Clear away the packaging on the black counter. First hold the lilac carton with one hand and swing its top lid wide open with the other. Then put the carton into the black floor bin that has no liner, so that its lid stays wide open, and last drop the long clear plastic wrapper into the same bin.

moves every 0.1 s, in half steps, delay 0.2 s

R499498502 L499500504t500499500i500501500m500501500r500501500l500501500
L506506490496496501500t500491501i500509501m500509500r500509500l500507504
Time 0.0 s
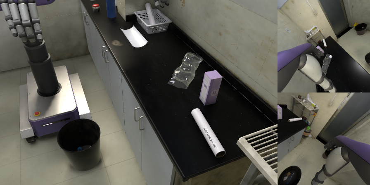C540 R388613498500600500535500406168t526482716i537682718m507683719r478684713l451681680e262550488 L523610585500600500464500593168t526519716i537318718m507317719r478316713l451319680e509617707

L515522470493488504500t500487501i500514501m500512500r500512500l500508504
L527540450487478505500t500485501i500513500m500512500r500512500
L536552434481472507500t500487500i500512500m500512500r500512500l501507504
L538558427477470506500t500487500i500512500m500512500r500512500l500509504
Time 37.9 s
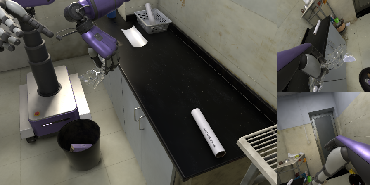C540 R408596448581546464484458410168t526481716i537682718m507683719r478684713l451681680e238588478 L454687518502598522413491549003t526438718i537409719m507409720r478412713l452409691e507595611

L429588496503506497500
L437594497503508497500m500502500e449556440
L444596497501508496500t500497499e451554448
L452600499499506496500i500502499e453560458
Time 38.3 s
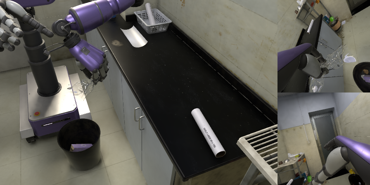C540 R408596448581547464484458410168t526481716i537682718m507683719r478684713l451681680e238588478 L439705517506596526415491552002t526437718i537410720m507409720r478412713l452409691e497605596

L457602502499506496500e452564464
L460604504499508496500i500502500e451564469
L460602504499508494500e450564471
L460604504499508494500e446566472
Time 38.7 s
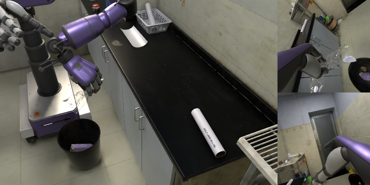C540 R408596448581547464484458410168t526481716i537682718m507683719r478684713l451681680e238588478 L429727517511595528417493556000t526436718i537411719m507410720r478412713l452409691e486616586

L461604501499508494500e442564473
L461604501499508494500e439564476
L461602501499506496500e438566480
L462604503499506496500e434566483
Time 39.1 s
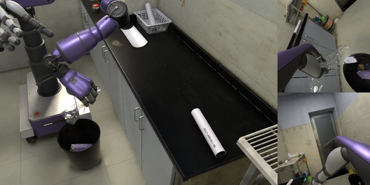C540 R408596448581547464484458410168t526481716i537682718m507683719r478684713l451681680e238588478 L421750517518594530420496560000t526436718i537411720m507410720r478412713l452409691e474629579

L463604501497508495500e433566487
L467606502495508495500e432566492
L472606503495506497500e436566499
L482606502496504499500e440564506
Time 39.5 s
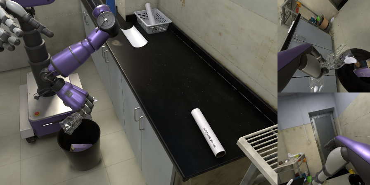C540 R408596448581547464484458410168t526481716i537682718m507683719r478684713l451681680e238587478 L413773517524592532423498564000t526436718i537411720m507410720r478412713l452409691e460642574

L490608500e443562512
L496608501494504501500e444562515
L500608500e443562520
L497596497e441556518
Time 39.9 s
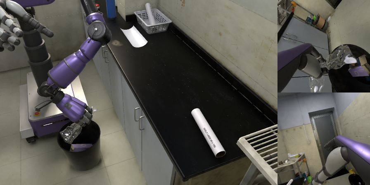C540 R408596448581546464484458411168t526481716i537682718m507683719r478684713l451681680e238587478 L409797517526591533424499565000t526436718i537411720m507411720r478412713l452409691e445656574

L493582489e438550515
L490558484e445540509
L490538486e454530507
L494518491
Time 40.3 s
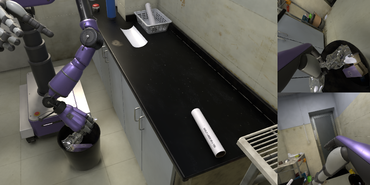C540 R408596448581547464484458411168t526481716i537682718m507683719r478684713l451681680e238587478 L408817516526591533424498565000t526436718i537411720m507411720r478412713l452409691e432667577

hold
hold
L504498501496500501500
hold
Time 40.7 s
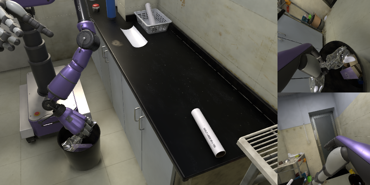C540 R408596449581546464484458410168t526481716i537682718m507683719r478684713l451681680e238588478 L406821514526592530425500566000t526436718i537411720m507411720r478412713l452409691e426670577

hold
hold
Lt500499500i499500500l500499500
Lt500509501i500488502m500487501r499487502l497487502
Lt500528501i500471503m500468502r499465503l496466503
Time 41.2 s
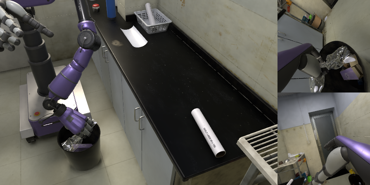C540 R408596448581546464484458410168t526481716i537682718m507683719r478684713l451681680e238588478 L407821514526592529425500566000t526436718i537411720m507411720r478412713l452409691e427670578

Lt500537500i500450500m500450502r500450500l500453500
Lt500532499i499465499m500466499r501462499l501467499
Lt500519499i500483497m500483497r501481498l502482498
Lt500507500i500491499m500493498r500493499l502490498
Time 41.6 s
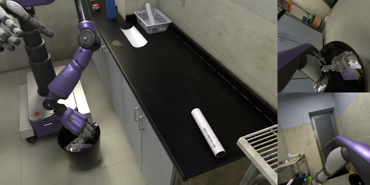C540 R408596448581546464484458410168t526481716i537682718m507683719r478684713l451681680e238588478 L407821514526592529425500566070t526467718i537372722m507369722r478369715l449367694e427670578

Lt500502500i500493499
Lm500497500
hold
L500494502
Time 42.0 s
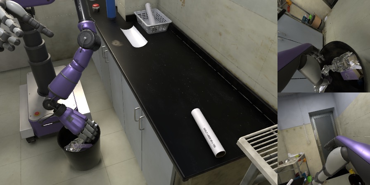C540 R408596448581546464484458410168t526481716i537682718m507683719r478684713l451681680e238588478 L407821514526592529425500566095t526479718i536358720m507358719r478357713l452353691e427670578

L500474502
L500452500
L500428498e529468485
L500416502e535460481
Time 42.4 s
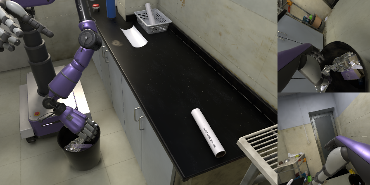C540 R408596448581546464484458410168t526481716i537682718m507683719r478684713l451681680e238588478 L406818514526592529425501566095t526479718i536357719m507358719r478356713l452353691e429669578

L500408500e537458481
L500410502e531460482
L502410501e527460483
L502412501e523462484
